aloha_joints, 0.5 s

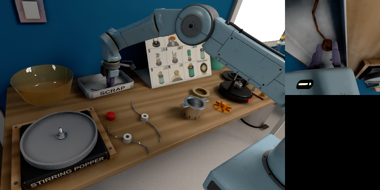R joints -22 65 5 55 -25 71 -86, 683 282 25, 0 0 -100, -100 -5 0, 25. Torso joints 499. Camera 75 541 440, 67 -48 -57, -51 -85 11
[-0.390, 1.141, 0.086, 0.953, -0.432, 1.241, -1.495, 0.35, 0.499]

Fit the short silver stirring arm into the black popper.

[-0.390, 1.135, 0.086, 0.960, -0.432, 1.240, -1.493, 0.52, 0.499]
